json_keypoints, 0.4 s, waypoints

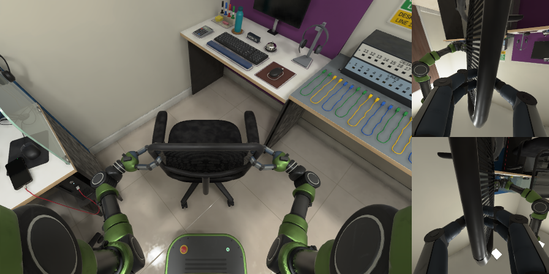R 473 -206 864, 18 98 2, -97 18 -14, 14, tips 0 -21 144, 12 11 146, -12 11 146. L 473 208 865, 18 -98 2, 97 18 15, 15, tips 0 21 144, 12 -11 146, -12 -10 146. Base. Head 0 57. Camera 99 -1 1600, 54 0 -84, 0 -100 0
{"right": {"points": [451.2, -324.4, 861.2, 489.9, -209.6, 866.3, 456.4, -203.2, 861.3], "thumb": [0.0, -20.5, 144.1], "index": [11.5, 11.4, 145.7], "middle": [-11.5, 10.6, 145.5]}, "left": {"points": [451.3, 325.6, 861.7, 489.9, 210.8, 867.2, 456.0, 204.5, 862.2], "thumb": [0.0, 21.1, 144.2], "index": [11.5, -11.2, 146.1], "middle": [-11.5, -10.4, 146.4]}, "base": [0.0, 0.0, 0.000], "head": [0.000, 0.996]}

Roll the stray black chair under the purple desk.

{"right": {"points": [451.9, -323.3, 860.6, 485.1, -207.6, 864.8, 465.3, -203.6, 861.9], "thumb": [0.0, -1.8, 136.7], "index": [11.5, -7.7, 137.2], "middle": [-11.5, -6.3, 137.6]}, "left": {"points": [451.7, 326.1, 861.1, 484.7, 210.4, 865.7, 465.2, 206.5, 862.8], "thumb": [0.0, 1.0, 136.1], "index": [11.5, 8.6, 137.2], "middle": [-11.5, 8.4, 138.3]}, "base": [110.1, 63.1, -0.086], "head": [0.001, 0.996]}
